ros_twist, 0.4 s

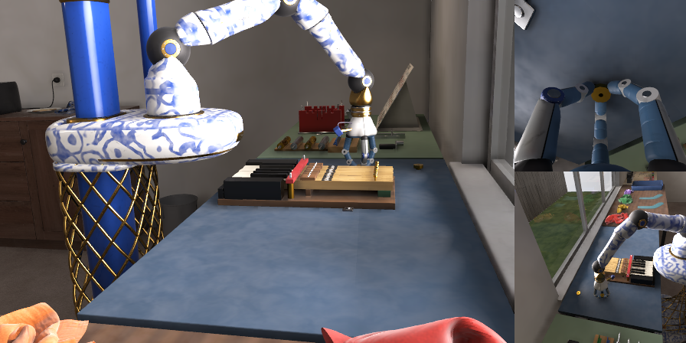R 534 272 779, 0 0 -100, -26 97 0, 21, tips 0 -18 146, 17 10 146, -16 10 146. Base. Camera 604 -1296 1137, -24 94 -23, 97 23 -5

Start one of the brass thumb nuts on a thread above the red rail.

twist: {linear: {x: -0.001, y: -0.001, z: 0.020}, angular: {x: 0.00, y: 0.00, z: 0.00}}
gripper: {position: 0.006}
thumb: {thumb_x: 0.000, thumb_y: 0.000, thumb_z: 0.000}
index: {index_x: 0.003, index_y: -0.001, index_z: 0.001}
middle: {middle_x: 0.000, middle_y: 0.000, middle_z: 0.000}
cmd_vel: {linear: {x: 0.000, y: 0.000}, angular: {z: 0.000}}
